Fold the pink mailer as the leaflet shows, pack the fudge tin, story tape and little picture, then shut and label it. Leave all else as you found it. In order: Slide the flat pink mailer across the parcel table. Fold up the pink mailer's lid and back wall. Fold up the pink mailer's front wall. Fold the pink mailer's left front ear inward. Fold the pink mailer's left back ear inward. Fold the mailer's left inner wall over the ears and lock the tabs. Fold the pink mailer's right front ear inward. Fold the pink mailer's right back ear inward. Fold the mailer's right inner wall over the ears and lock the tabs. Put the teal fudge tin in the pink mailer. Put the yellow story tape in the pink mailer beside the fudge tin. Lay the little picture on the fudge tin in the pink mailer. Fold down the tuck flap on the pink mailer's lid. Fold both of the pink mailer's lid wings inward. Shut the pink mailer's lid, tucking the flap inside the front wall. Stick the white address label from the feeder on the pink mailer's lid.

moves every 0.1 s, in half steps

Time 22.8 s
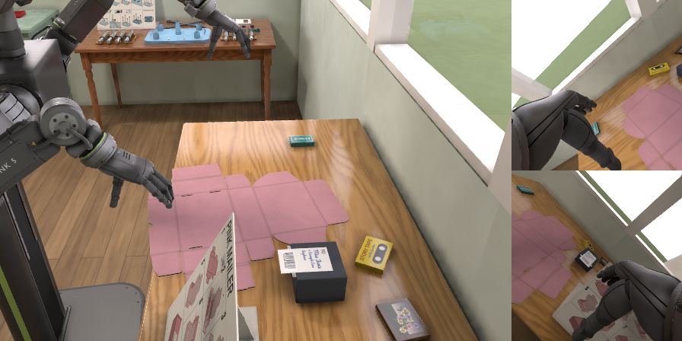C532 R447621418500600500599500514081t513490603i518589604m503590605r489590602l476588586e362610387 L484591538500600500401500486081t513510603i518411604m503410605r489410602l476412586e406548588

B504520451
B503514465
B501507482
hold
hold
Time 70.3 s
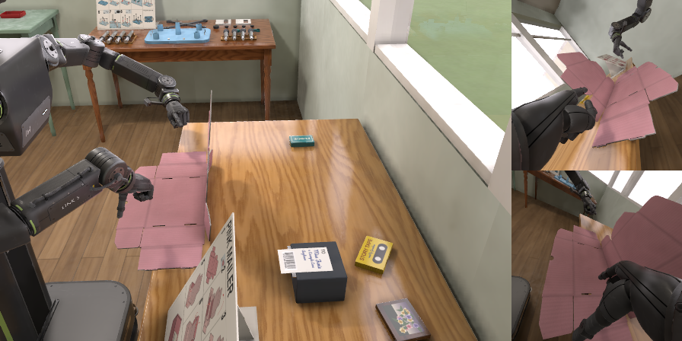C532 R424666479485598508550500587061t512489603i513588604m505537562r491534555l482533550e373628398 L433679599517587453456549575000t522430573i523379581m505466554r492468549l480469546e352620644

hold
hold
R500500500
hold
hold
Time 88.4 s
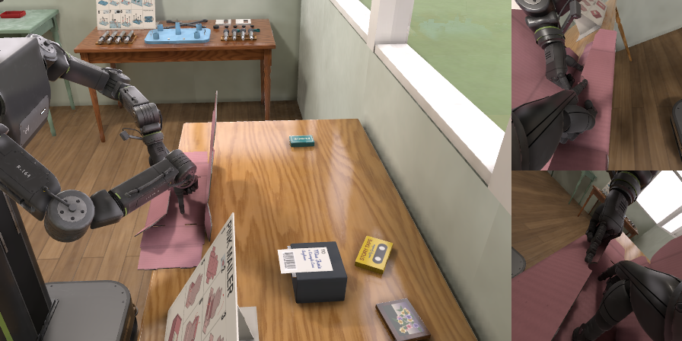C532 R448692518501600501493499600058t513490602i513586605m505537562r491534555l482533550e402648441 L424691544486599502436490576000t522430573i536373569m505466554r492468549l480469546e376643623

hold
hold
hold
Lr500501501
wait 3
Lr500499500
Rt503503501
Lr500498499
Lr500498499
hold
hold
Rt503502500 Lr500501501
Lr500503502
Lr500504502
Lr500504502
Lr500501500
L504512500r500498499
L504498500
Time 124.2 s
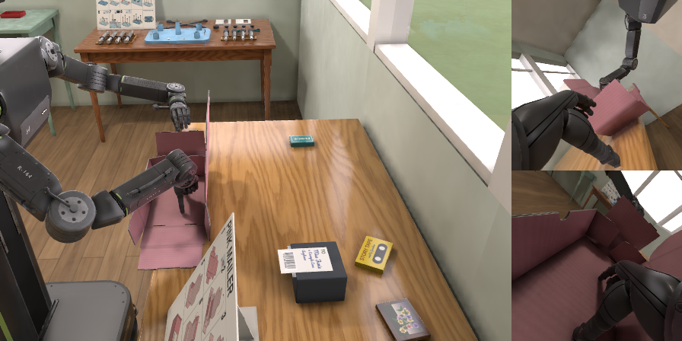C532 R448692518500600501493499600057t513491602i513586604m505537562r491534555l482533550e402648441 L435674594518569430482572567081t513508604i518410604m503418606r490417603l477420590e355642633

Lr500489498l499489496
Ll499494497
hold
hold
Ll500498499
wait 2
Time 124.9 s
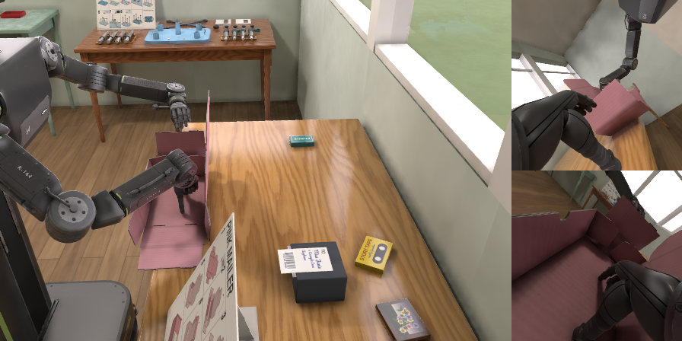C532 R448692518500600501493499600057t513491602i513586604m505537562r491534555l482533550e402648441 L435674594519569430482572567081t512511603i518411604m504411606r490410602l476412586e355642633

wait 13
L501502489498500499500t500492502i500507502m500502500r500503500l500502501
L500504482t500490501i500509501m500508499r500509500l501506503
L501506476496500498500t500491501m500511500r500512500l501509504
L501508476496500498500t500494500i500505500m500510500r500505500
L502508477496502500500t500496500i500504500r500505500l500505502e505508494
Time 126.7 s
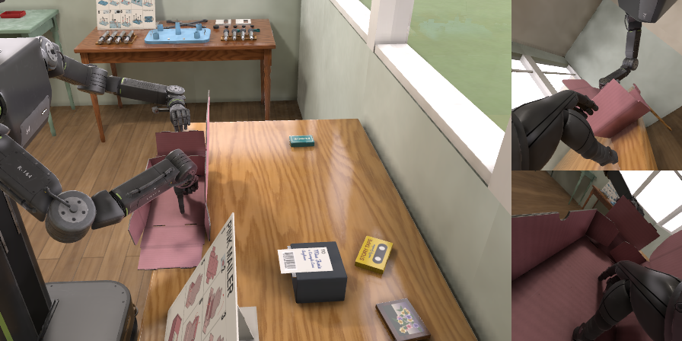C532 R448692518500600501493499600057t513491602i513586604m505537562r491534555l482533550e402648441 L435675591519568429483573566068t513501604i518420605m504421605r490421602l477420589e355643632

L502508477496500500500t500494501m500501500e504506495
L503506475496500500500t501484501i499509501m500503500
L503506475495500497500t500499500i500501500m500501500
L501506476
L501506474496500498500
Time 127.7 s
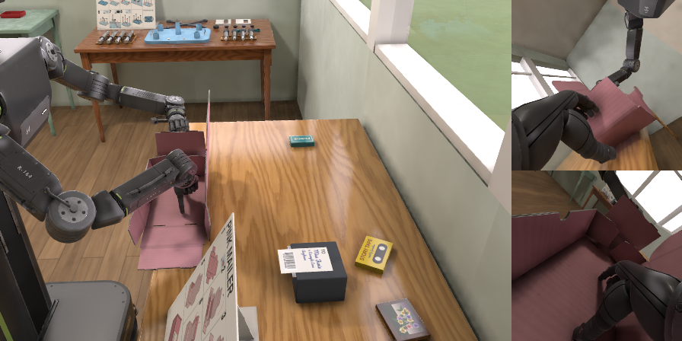C532 R448692518500600501493499600057t513491602i513586604m505537562r491534555l482533550e402648441 L436676575519564426485576563062t512498605i518424605m504424605r490423602l477422590e356648628

L505492420500504500500e515512487
L507494421e517512484
L507496426500504500500
Rt493504500 L509500431500506500500
L510504438500508500500
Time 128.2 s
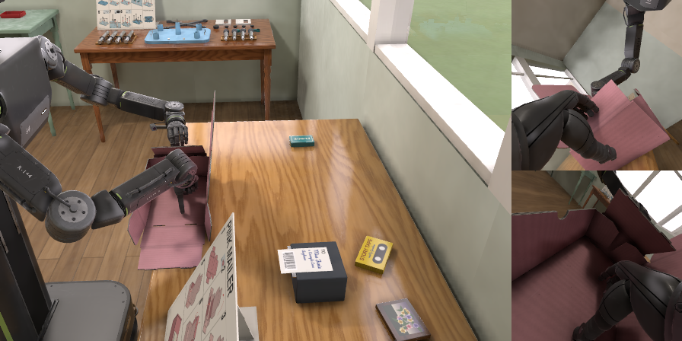C532 R448692518500600501493499600057t513491602i513586604m505537562r491534555l482533550e402648441 L437675559516564425486576563062t512498605i518424605m504424605r490423602l477422590e360651625

Ri502490502 L511506445508508502500
L510508452516508503500
L507508461529508505500
Ri502490503 L505506471539508506500m499500500
L503506479546506506500
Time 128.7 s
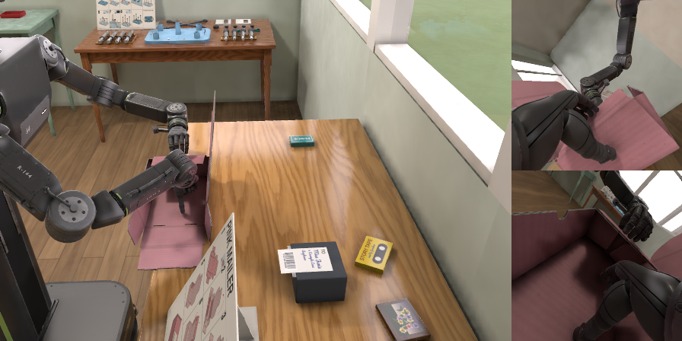C532 R448692518500600501493499600057t513491602i513586604m505537562r491534555l482533550e402648441 L438677550510574434489567573062t512498605i518424605m504423605r490423602l477422590e366650623

Rt494504500 L502506483548506506500
L502508486548506506500e544454515
L502508486548506506500
L502510487548506506500
Rt496503500 L500512487548506506500i499500500
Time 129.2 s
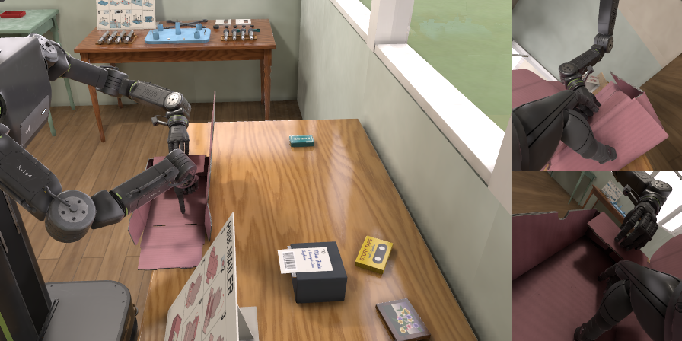C532 R448692518500600501493499600056t512492603i513585605m505537562r491534555l482533550e402648441 L438679548504592462491538592063t512498605i518423605m503422605r490423602l477422590e375641625

L500514487548506506500m501502500
Ri501491502 L499512488547506505500
L500510491534504503500i500501500
Rt497503501
Lm500503501
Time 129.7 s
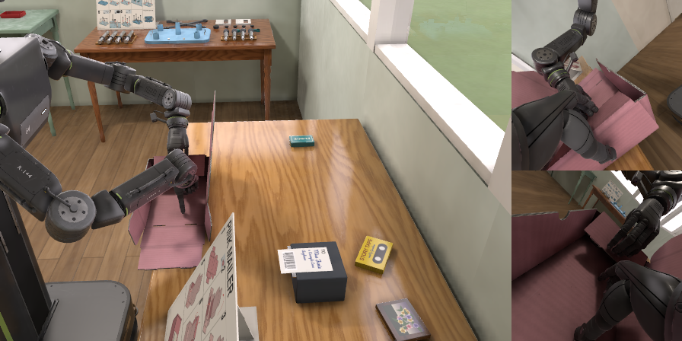C532 R448692518500600500493500600056t512492602i513585605m505537562r491534555l482533550e402648441 L438681547501599489493511599063t512498605i517423605m503422605r490423602l477422590e383637623

L500506500
Rt498503500 Li501501501
Rt498502500
hold
Rt498503500
Lm500504501
Rt499503501
hold
Li501501500
Rt499502500
Li501501499
Rt500502500
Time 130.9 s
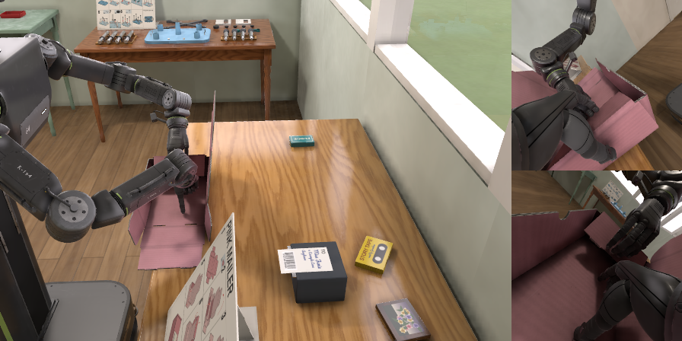C532 R448692518500600501492499600056t512492603i513585605m505537562r491534555l482533550e402648441 L438681547501599489493511599062t512498605i518423606m503423605r490423602l477422590e383637623

hold
Li500501500
hold
R498498495
R498468495t500502500i500491502 Li499501501
R498432495e517472484
R499398497t501498501i500499500e530446475 Lm500504501
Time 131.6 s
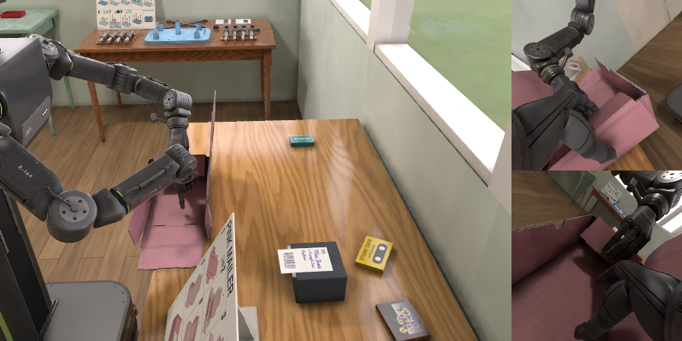C532 R448686518500600500492500600051t512494603i513577607m505537562r491534555l482533550e403646440 L438681546501599489494511599062t512498605i518424606m504423605r490423602l477422590e383637623

R488382497t501496501i500509498e535426464
R474376494i500511497e532418457 Lm500504501
R441400489i499509498e514428444
R404436483e489454435
R376470476e469480430 Lm500505500
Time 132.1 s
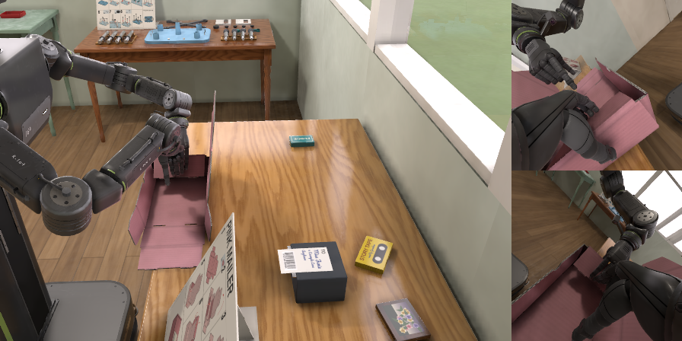C532 R438666516501600500493500600060t513490603i513588604m505537562r491534555l482533550e407632430 L438681547501599489494511599062t512498605i518424606m504423606r490423602l477422590e383637623

R362490473i500501500e457496433
R374510477
R394530480 Li500501499
R428554488
R461570493
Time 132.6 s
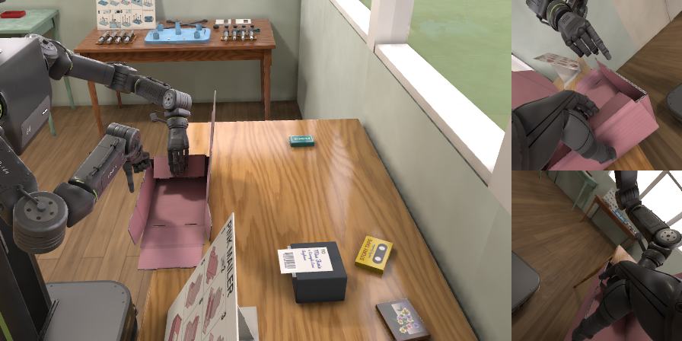C532 R416671512500600500493500600060t513490603i513589604m505537562r491534555l482533550e398633419 L438681546501599489493511599062t512498605i518424605m503424605r490423602l477422590e383637623

R492564498 Lm500504500
R511544501
R519522502
R517508502 Li500500501
R514500502
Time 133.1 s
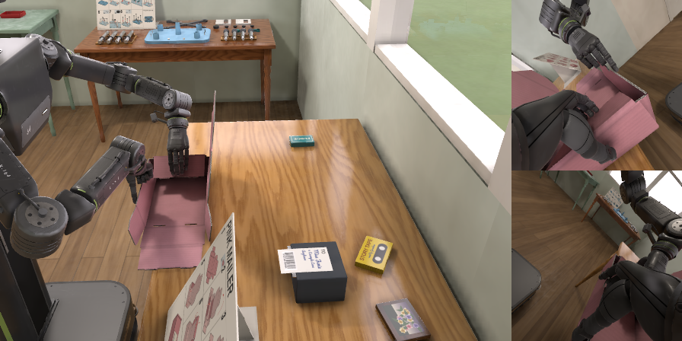C532 R418678512500600500492500600060t513490603i513589604m505537562r491534555l482533550e396637419 L438681546501599489494511599062t512498605i518424605m503424605r490423602l477422590e383637623

R513496502
R513496502
R513496502t498499500
R513496502
R513496502
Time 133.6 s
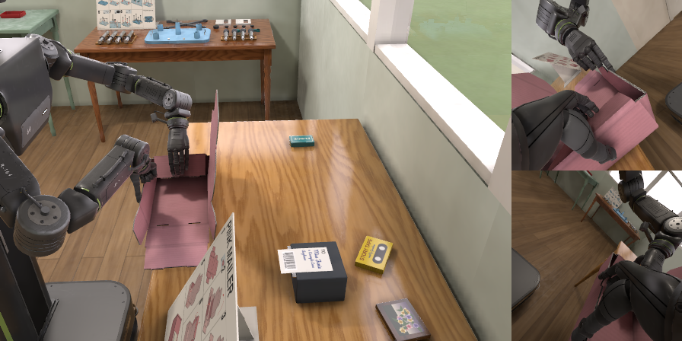C532 R421678512500600500492500600061t513489603i514589604m505537562r491534555l482533550e397636420 L438681547501599490493510599061t512498605i518424606m503425605r490423602l477422590e383637623

R511498501t498500500 L497502501
R506498501 Lm501502500
Rt500501500i498501499
hold
Rt501500500 Lm501501500
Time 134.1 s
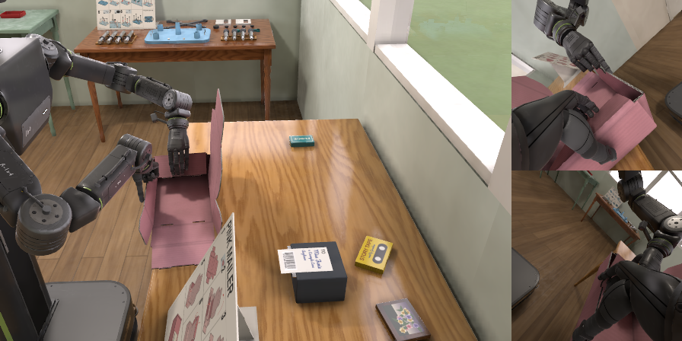C532 R422677512500600500492500600059t512490603i513587605m505537562r491534555l482533550e398636421 L438681547501599490493510599062t512499605i518424606m503425605r490423602l477422590e383637623

Ri498502499 Li500500499
Ri498503498 Lt501499500
Ri498504498 Lm501501501
Li500502500r500501500l500503501
Ri498505498 L497502501502500496500i500508501m500501500r500505500l500509501
L496506500504500491500t500501500m499500500
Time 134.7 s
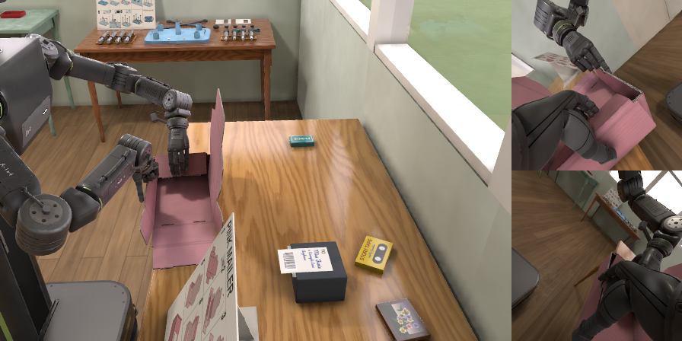C532 R422677512500600500492500600060t513489603i512587604m505537562r491534555l482533550e398636421 L438681547501599490493510599061t513498604i518425605m504424606r490424602l477425591e383637623

Ri499505498 L493510501506500483500t500498500i500502500r500506500l500504501
Ri499504498 L492512503507500477500t500489501i500503500m500501500
L491514505507500472500i500502500
L492514507508500470500t501491500i500504500
Ri500502499 L493516505509500471500t501494500i500506501
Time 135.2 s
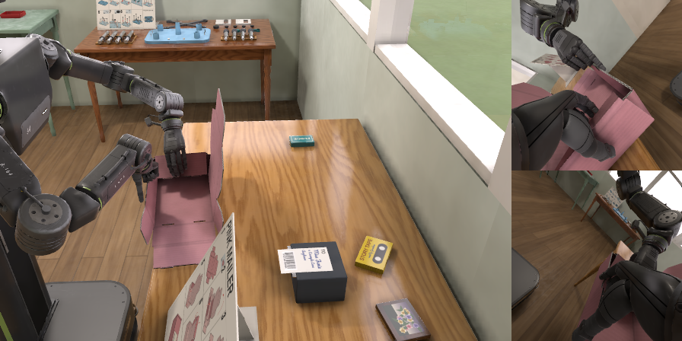C532 R422677512500600500492500600061t513489603i512590603m505537562r491534555l482533550e398636421 L438682547517598494494507600058t512495605i517425605m503425605r490430602l477429592e379637626

L492518507509500471500m500502500
L492520507509500471500t501497500i501508501
Ri501501500 L493520510509498471500
Ri501500500 L495522511511498472500t500497500
L497522512511498472500t500496500i502507501m500502500
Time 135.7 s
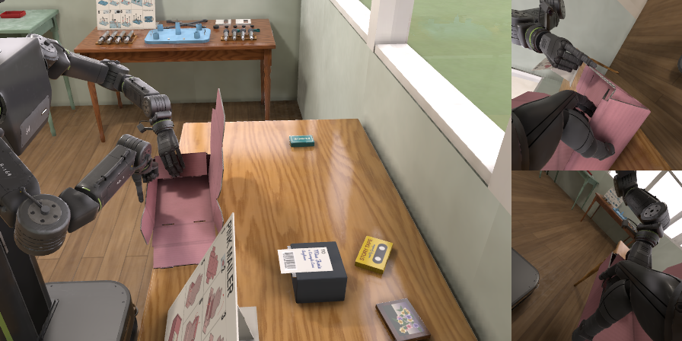C532 R422677512500600500492500600061t513489603i513589604m505537562r491534555l482533550e398636421 L437683548538593498494504600057t513493605i516423605m503424606r490430602l477429592e374637629

L496524513512498475500
L497524516510500480500
L498524517508504488500
L500524518507508495500
L500522518509510500500
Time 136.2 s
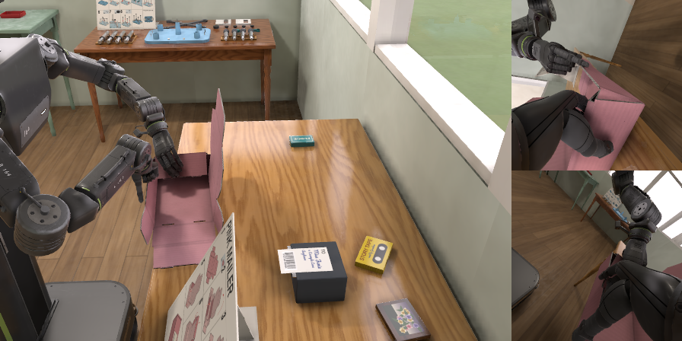C532 R422677512500600500492500600061t513489603i513589604m505537562r491534555l482533550e398636421 L437684549550586499497504600058t513489605i514418604m502421605r490430602l477429592e370637631

L500522518508510502500
L498522517508510502500
L498522514508508502500
L498522514
hold
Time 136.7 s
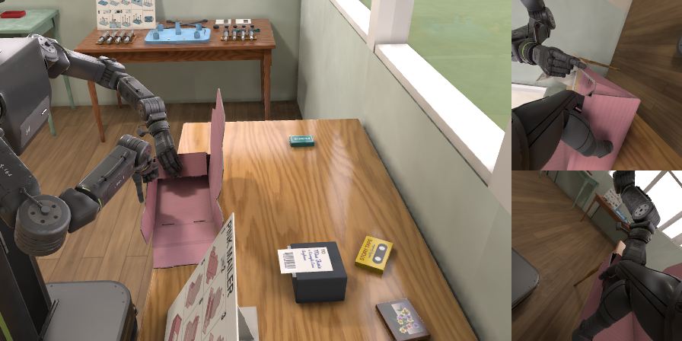C532 R422677512500600500492500600061t513489603i513589604m505537562r491534555l482533550e398636421 L437684550551586495503504600059t513489605i512416603m501419605r490430602l477429592e370636632

hold
Lr500501500
L498520513509502504500m503507500
hold
Lt501497500m502504500r500501500
Lt501494500r500501500
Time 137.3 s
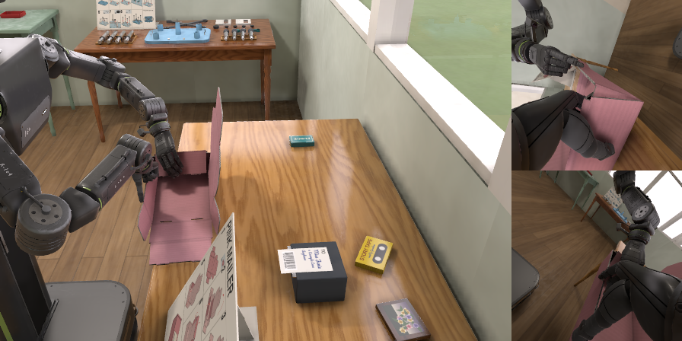C532 R422677512500600500492500600061t513489603i513589604m505537562r491534555l482533550e398636421 L437685551550586496503502600060t513493605i514419604m502423605r490431602l477429592e370636632

Lt501492500i503511501
Ri499500500 Lt501491500i502512501
L499508502503500508500t501489500
L500502496500496522500
Ri499499500 L505496489496494536500t501487499i503513501m501504501
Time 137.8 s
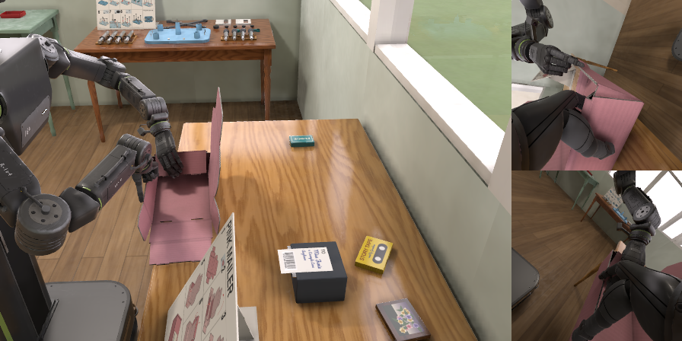C532 R422677512500600500492500600061t513489603i513589604m505537562r491534555l482533550e398636421 L437685551547588497503502600059t513492605i514420604m502423605r490431602l477429592e371636631

L508492484494492544500
L508488479493492548500t502483499i502513501m501504501
L508484479492492549500t502481498
Ri499501499 L504484482493494537500
L500492491498496514500t502478498i499513500r500501500
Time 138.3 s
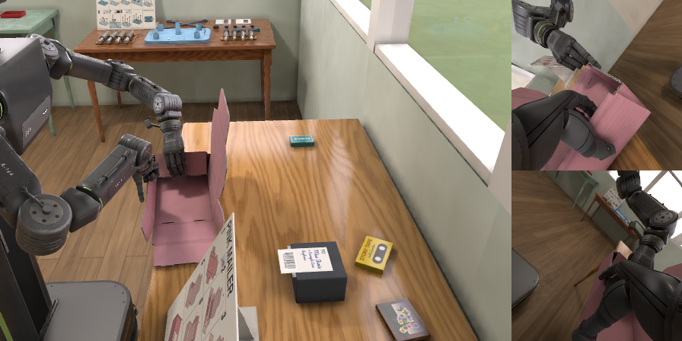C532 R422677512500600500492500600061t513489603i512588604m505537562r491534555l482533550e398636421 L438684548517598494496507600059t514494605i517422605m504424605r490431602l477429592e380636626

Ri500501500 L496502498504496491500t502477497i499514500m500505500r500503500e500494504
L493508505507498477500t502476497i499515500
L493510505509498473500t503475496i499516500m499506500l500501500
L492510507508498470500t503474496i499517500m499507500r501504500
L495508506508498470500t503473495
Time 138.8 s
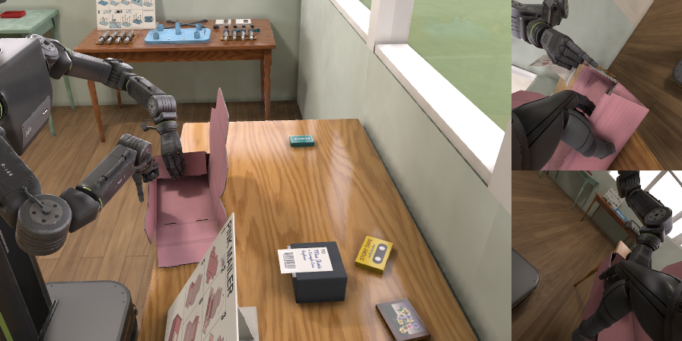C532 R422677512500600500492500600061t513489603i512589604m505537562r491534555l482533550e398636421 L438685548529596498494504600057t514492605i516422605m503424605r490432602l477430592e377636628

L495506506508498470500t502472494i500518499r501502500
L494508508509498473500t502470493i500520499m501508499r500504500
L494510508509498473500
L494510508506500478500t502470493i501522499m501509499r500504499
L496510509504504487500
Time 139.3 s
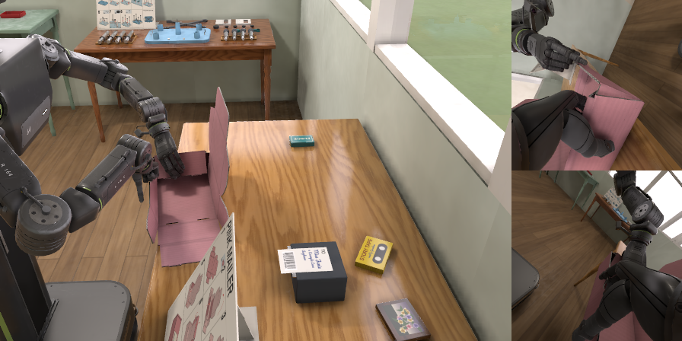C532 R422677512500600500492500600061t513489603i512589604m505537562r491534555l482533550e398636421 L437685550548588502494501600055t514490605i515421604m503424605r490433602l477430592e372637630

L497510512503508495500t502469492i501524499m501511499r501503499
L497510512501510498500t502468491i501525498r501501500
L497510512500512500500t502467491r501502500
L497510510502512501500
L498510508501510503500t502466490i501527498m501512499r501503500
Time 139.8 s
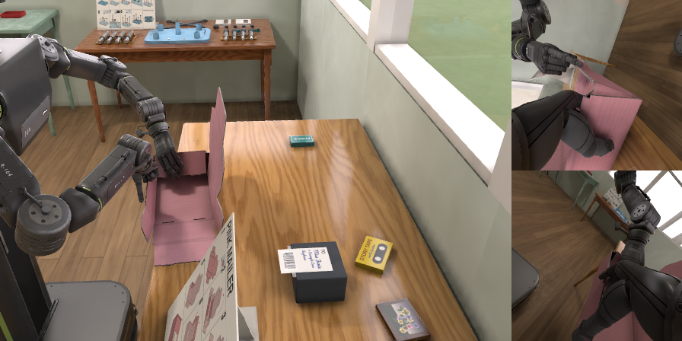C532 R422677512500600500492500600061t513489603i513589604m505537562r491534555l482533550e398636421 L437686551551586499501500600054t515489604i515421604m502424605r490433602l477430592e371635632

Lt502465489i501528498m501513499
Ri500499500 L499510506501504503500t502464489
Lt502463488i501529498
hold
Lt502461486i502530497m501514498r501504500
hold
Lt502460485i502532496m501515498
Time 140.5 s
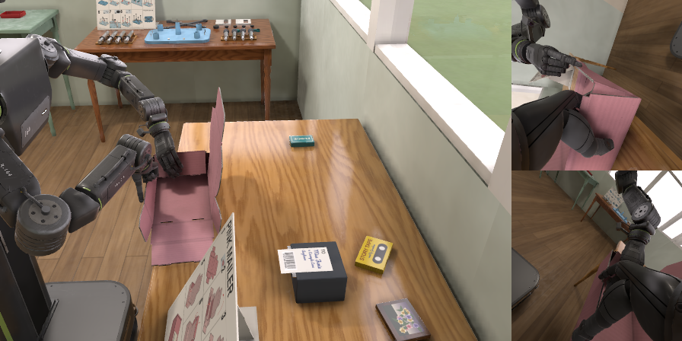C532 R422677512500600500492500600061t513489603i513589603m505537562r491534555l482533550e398636421 L437686551550586499503500600053t515488604i513420604m502424605r490433602l477430592e372634632

Ri499499500
Lt502458484i501533496r501505499
hold
Ri499498500
Ri499497501 L499508502500500504500
Ri499496501 L502502496497496516500
Ri499495501 L505498489495490529500
Ri499494501 L508494484493488537500
Ri499495501 L507494481492488534500
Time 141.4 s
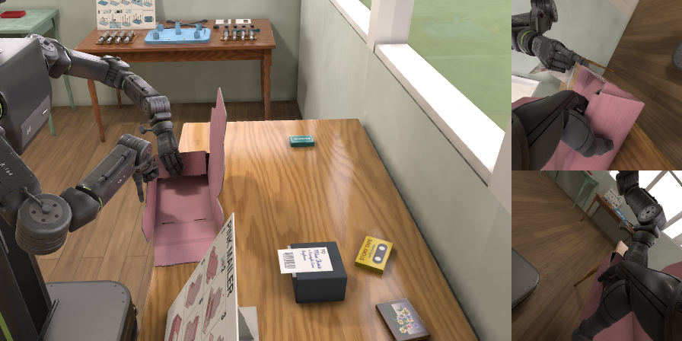C532 R422677512500600500492500600058t513489603i512582605m505537562r491534555l482533550e398636421 L437685550537593498498503600052t514488605i512423604m502426605r491433602l477430592e375634630

Ri500503500 L503498488498490514500i503530497r501506499
Ri501507499 L498502495503492495500
L495506502506496478500
L493508505508498475500
L494508508508498475500
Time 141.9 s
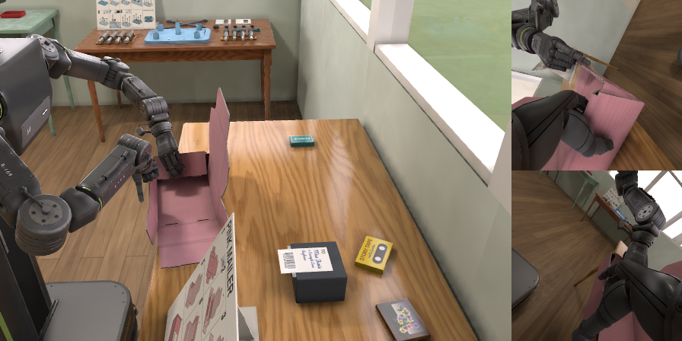C532 R422677512500600500492500600061t513489603i513588604m505537562r491534555l482533550e398636421 L437685549543590500495503600051t514488605i513423604m502425606r491434602l477430592e374635630

Ri500501500 L495510511508500479500t501458484m501514498r500503500
L497510512506504487500r500501500
L497510512505508494500
L497510512504510500500
L497510512504510500500i504531497m501516497r501502500
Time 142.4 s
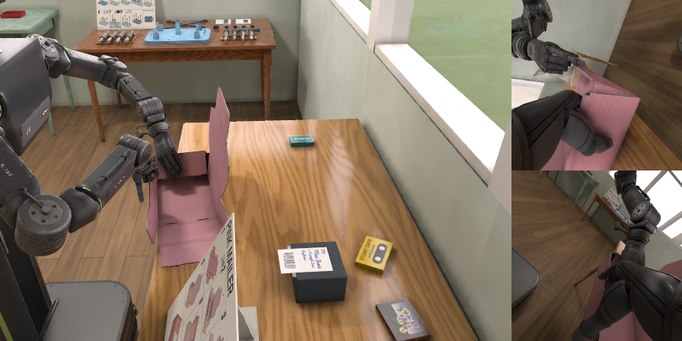C532 R422677512500600500492500600061t513489603i513589604m505537562r491534555l482533550e398636421 L437685551550586500498501600050t514485605i511422604m502424606r491434602l477430592e372635632

L497512510504510502500
L497512510504510502500
hold
Lt500461485r500504500
hold
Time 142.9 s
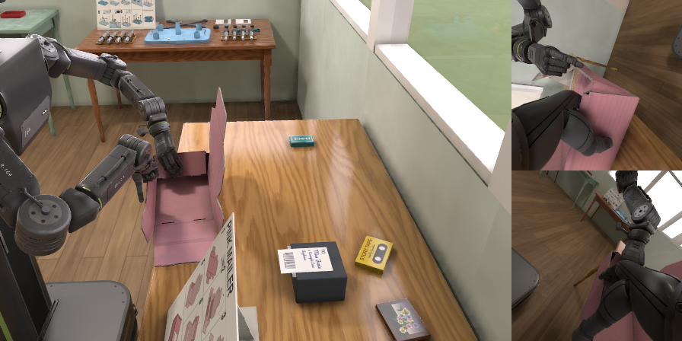C532 R422677512500600500492500600061t513489603i513589604m505537562r491534555l482533550e398636421 L437686551550586498503501600050t514485604i511422604m501424606r491434602l477430592e372634632

hold
hold
Lr500503500
R499498502
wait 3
R499500502 L500504500498500514500t498473492i503521499m502511498r500502500
L503500495492498530500t499494499i501505501m500503500r500501500
L506496492487498540500t500501500i500499500m500499500r500499500l500499500
L507492490482498542500t500501500i500498500m500498500r500498500l500498500
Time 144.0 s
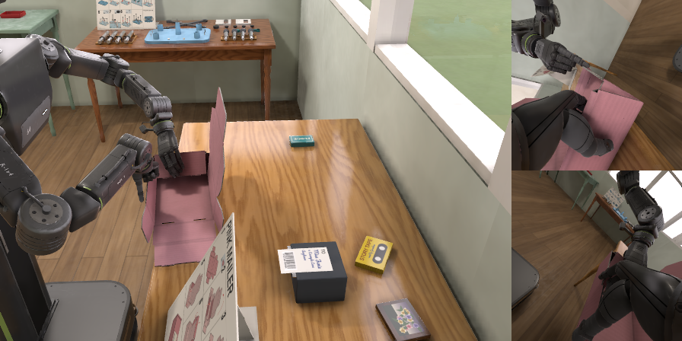C532 R422677512500600500492500600061t513489603i513589604m505537562r491534555l482533550e398636421 L437685551536593494501506600054t514489605i512421604m501424606r490433602l477430592e374633631

L505488494473498538500t501500500i499498500m500497500r500498500
R496498498 L504484497465498532500t501500500i499497500m500497500r500497500
R486494498 L501484503459496525500t500506499i501494500m501493500r500491500l500496499
R475488492 L502484505456496521500t499511500i502497501m502495500r500490500l501496499
R471468477 L503486508456496519500t498511500i504501501m502498500r500492500
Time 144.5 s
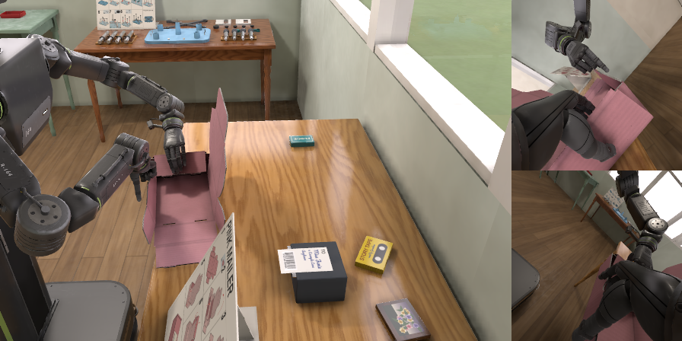C532 R420676512500600500492500600061t513489603i513589604m505537562r491534555l482533550e398636420 L437682550517594469495532595069t514497604i513415604m502416606r490422602l477425591e374635630

R473444458 L504486511456496517500t499505500i505505501m502502499
R482426440 L504488511455496516500t499499500i504506501r499501500l500499500
R489418426 L501490512457496515500t500497500e484530488
R502426412 L500494509468496511500i502504500r500503500l500499500e491520491
R515438400 Ll500498499e495510496
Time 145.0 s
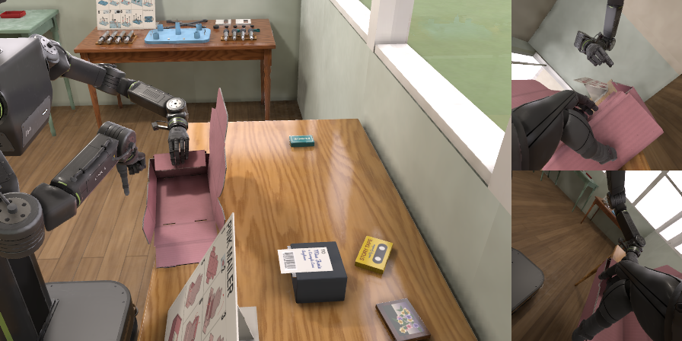C532 R418662498500600500493500600061t513489603i513589604m505537562r491534555l482533550e392627409 L438680551508583444488556582066t513498605i518421605m503419605r490423602l477423591e370641629

R524450394 Li501503500m500502500r500501500
R528456396 Lm500503500
R520470425 Lm500504500
R510484460
R502494487
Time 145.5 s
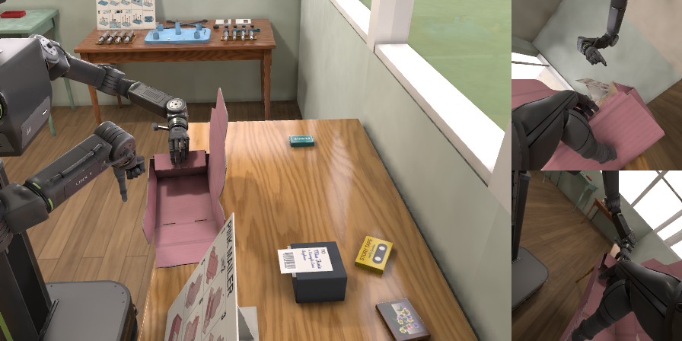C532 R422655482500600501492499600061t513489603i513589604m505537562r491534555l482533550e383619400 L438680551508582443488557581064t513498605i518422605m503422605r489423602l478424591e370641628

Li499501500m500502500
Li499500500m500503500
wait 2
Lm500503501
Rt514504501i501506498m500500505r500500501
Rt539531498i503515493m499509527r500498512l500500504 Lm500504500
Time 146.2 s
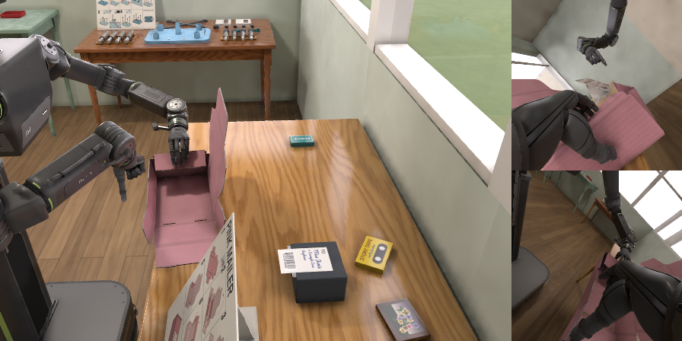C532 R422655482500600500492500600061t515490603i513590604m505537563r491534555l482533550e383619400 L438680551508582443488557581064t513498605i518421605m503422606r489423602l478424591e370641628

Rt550557484i507526483m498545543r498519539l497507525 Li500499500
Rt535577467i508526481m498582525r494562541l489536537
Rt501573461m500583497r494588513l484565520 Li500500501
Ri503508492l485561501 Li500502500
Ri501503497m501520485l494538487 Li500503500
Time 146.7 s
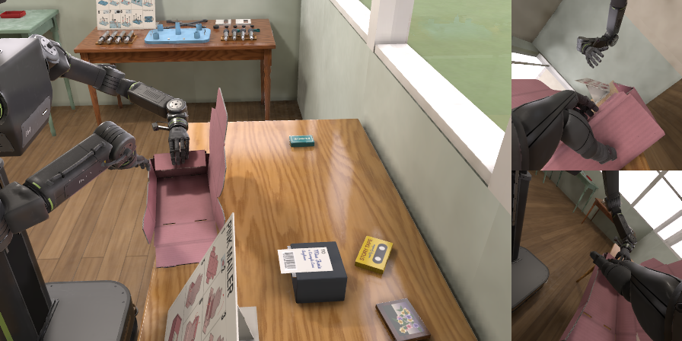C532 R422655482500600500492500600029t558579566i522619584m504623591r485612591l467588583e383619400 L438680551508582443488557581064t513498605i518421606m503423605r489423602l478424591e370641628

Rt490507497i501502497l500514489
Rt505496501m500492507r502493507l504498503
Rt502490507m499483514r503484513l506496505 Li500502500
Rt503489508m499482514r503483513l502493507
Rt508486506m499481511r501482511l497485510
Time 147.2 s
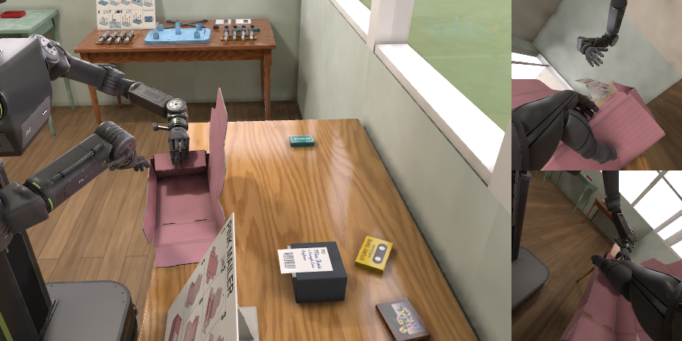C532 R422655482500600500492500600026t553576571i522618584m503612600r488605596l470595581e383619400 L438680551508582443488557581063t513498605i518423605m503423605r489423602l478424591e370641628

Rt506491498m499480509r499481508l493483509
Rt497498493m498479507r496480507l494483508
Rt490502493m499479505r498480505l498482506 Li500502500m500504500
Rt487502495m501479503r500480503l502483504
Rt490500500m502479501r502480501l504483503
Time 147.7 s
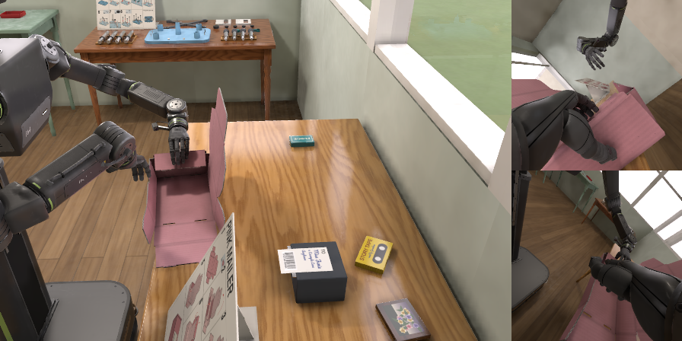C532 R422655482500600500492500600014t546573564i522618584m502580609r486574605l465567592e383619400 L438680551508582443488557581062t513498605i518424605m503424605r489423602l478424591e370641628

Rt493499502m502479499r502480499l505484501
Rt495499503m501480497r502480497l505484499
Rm501480495r502481495l506484498 Li500502501
Rt497499502m500481493r503482493l506485496 Lm501503500
Rt497499502m500482492r503483492l507487495 Lt500499500
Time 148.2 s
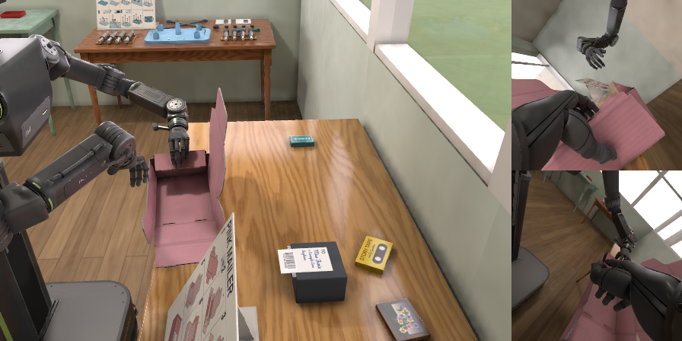C532 R422655482500600500492500600001t540571568i522619584m504551604r489547600l471545591e383619400 L438680551508582443488557581062t513498605i518424606m503424605r489423602l478424591e370641628

Rm500483490r502484490l506488493
Rt512488513m501488491r501488491l503493495
Rt518474520m500486488r501487488l504489491 Lm500502500
Rt520470518m500488487r502488487l503489490 Li500502500
Rt515470511m500489486r502489486l503490490
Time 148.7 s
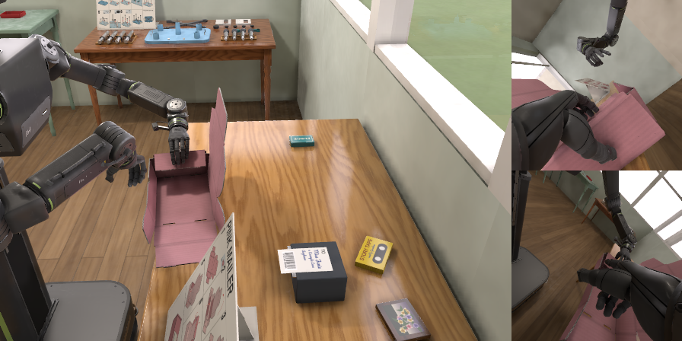C532 R422655482500600500492500600013t556547588i522619584m504526586r492523582l481526578e383619400 L438680551508582443488557581062t513498604i518424606m504424605r489423602l477423591e370641628

Rt511472505m500493489r501494489l502494492 Lm499502500
Rt504474504i500502497m500497491r501497491l501497493 Lt499499500i500502499
Rt488472508m500499493r500500493l501498494
Rt482477509m500501494r500500494l500499494
Rt481485507m500501494r500501494l500500494 Li500501500
